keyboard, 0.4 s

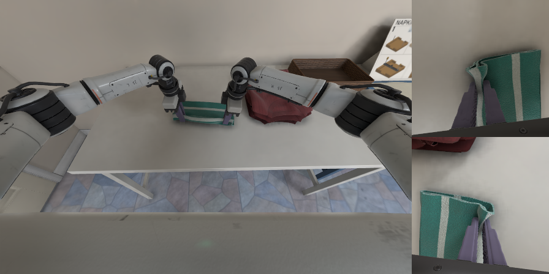R 92 488 426, -8 99 11, -7 10 -99, 9. L -111 489 445, 10 99 10, 10 -11 99, 13. Base. Head 0 56. Camera 1311, 0 83 56, 100 0 0

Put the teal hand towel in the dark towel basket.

R> r6 w4 i1 x5 L> r6 w4 i1 x7
